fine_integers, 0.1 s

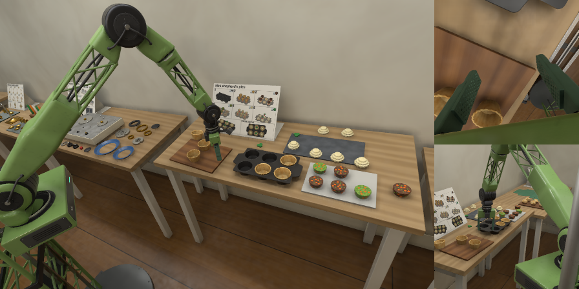R 842 -48 82, 0 0 -100, -41 -91 0, 84. Base. Camera 463 -936 822, 32 75 -58, 84 -50 -18
84241,-4778,8247,30684,-6655,48,8372,0,0,0

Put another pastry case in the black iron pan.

81691,-271,8652,30706,-6656,-26,8372,-3,9,1
